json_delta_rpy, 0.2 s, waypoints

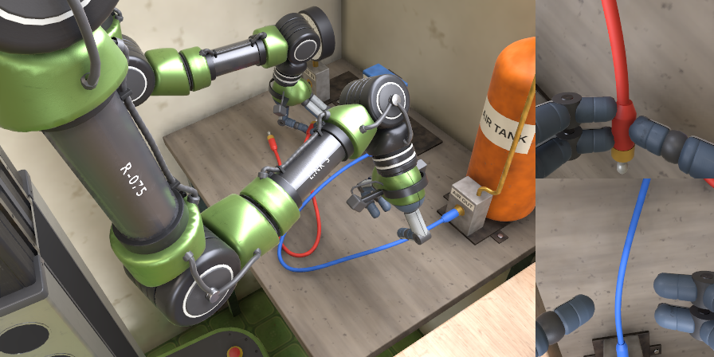R 448 -143 122, 3 11 -99, -10 99 10, 38, tips 0 -29 129, 12 27 130, -12 27 130. L 483 210 42, 24 -31 -92, -61 69 -39, 7, tips 0 11 126, 12 -13 130, -12 -13 130. Base. Camera 111 -561 794, 22 66 -72, 91 -41 -11

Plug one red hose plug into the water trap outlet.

{"right": {"position": {"x": -0.1, "y": 0.0, "z": 0.0}, "grip": 0.31, "thumb": {"thumb_x": 0.0, "thumb_y": -0.3, "thumb_z": -0.2}, "index": {"index_x": 0.0, "index_y": 0.4, "index_z": -0.1}, "middle": {"middle_x": 0.0, "middle_y": 0.4, "middle_z": -0.1}}, "left": {"position": {"x": 8.1, "y": -32.1, "z": 2.4}, "rotation": {"roll": -0.7, "pitch": -2.0, "yaw": -12.5}, "grip": 0.00, "thumb": {"thumb_x": 0.0, "thumb_y": -12.2, "thumb_z": -7.0}, "index": {"index_x": 0.0, "index_y": 13.9, "index_z": -9.1}, "middle": {"middle_x": 0.0, "middle_y": 13.4, "middle_z": -8.6}}}
